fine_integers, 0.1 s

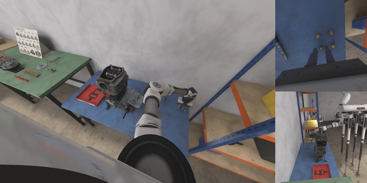R 797 -189 35, 1 1 -100, 0 -100 -1, 25. Base. Head 21 50. Camera 242 28 793, 60 23 -77, 36 -93 0
79742,-18913,3523,-31363,17,-91,2451,0,0,0,3713,8717

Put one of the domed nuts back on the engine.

79735,-18842,2111,-31442,25,-154,2451,5,0,0,3731,8710
